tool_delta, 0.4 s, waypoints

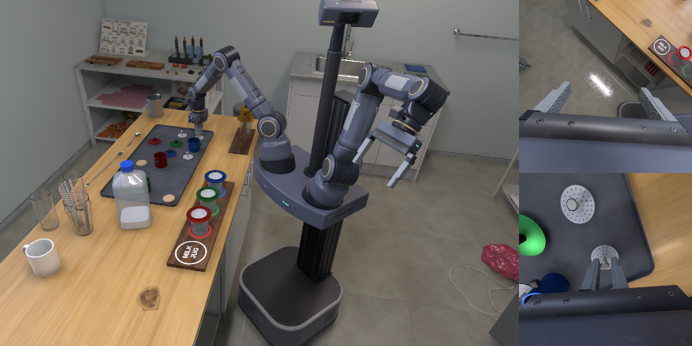R -260 953 1722, 0 100 0, 49 0 87, 17. L 328 522 788, -47 83 -30, -54 0 84, 110. Base. Camera 992, 3 57 82, 100 -6 0

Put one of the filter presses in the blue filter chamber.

R500499492500500500493 L500500500500500500500
